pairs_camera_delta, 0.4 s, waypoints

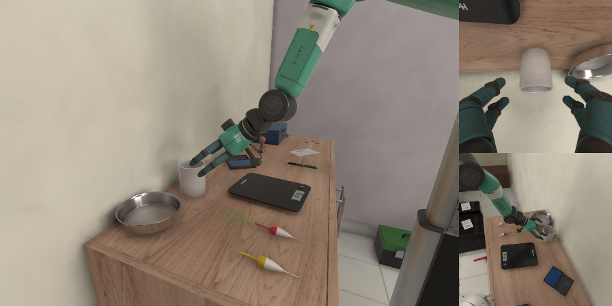R -61 23 641, -69 52 50, -41 28 -87, 96, tips 18 -56 147, 18 55 146, -18 55 146, -18 -55 146. Camera 337, 1 -95 -31

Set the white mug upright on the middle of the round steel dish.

position x=-43 y=+33 z=+31 rotation rx=+0.3 ry=-0.1 rz=+0.3 grip=+1 thumb thumb_x=+0 thumb_y=+0 thumb_z=+0 index index_x=+0 index_y=+0 index_z=+0 middle middle_x=+0 middle_y=+0 middle_z=+0 ring ring_x=+0 ring_y=+0 ring_z=+0
